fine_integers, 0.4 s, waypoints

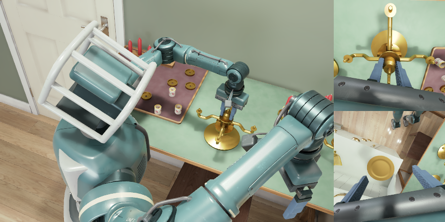R 371 -305 473, 0 0 -100, 0 100 0, 110. L 505 206 135, 0 1 -100, -69 72 0, 29. Base. Camera 58 -603 1040, 17 68 -71, 98 -20 4
37105,-30478,47294,1,31411,11,11000,50543,20611,13496,-11703,29098,108,2885,0,0,0

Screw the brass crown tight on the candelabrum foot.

37164,-30465,47268,-1,31417,7,11000,50622,20658,13492,2108,31323,209,0,1,-2,-1
